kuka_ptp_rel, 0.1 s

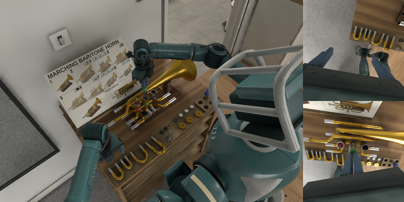R joints 93 4 -81 59 -92 99 -145, 547 -2 255, 0 0 -100, 34 -94 0, 5. L joints 131 77 -123 125 -79 90 -135, 349 329 247, 1 0 -100, 0 -100 0, 110. Torso joints 353. Base. Camera -20 396 1037, 48 -37 -80, -64 -77 -3

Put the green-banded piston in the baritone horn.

R: PTP_REL {A1 -0.36, A2 0.17, A3 -0.16, A4 0.36, A5 -0.16, A6 -0.32, A7 0.15}
R: GRIP(0.0)
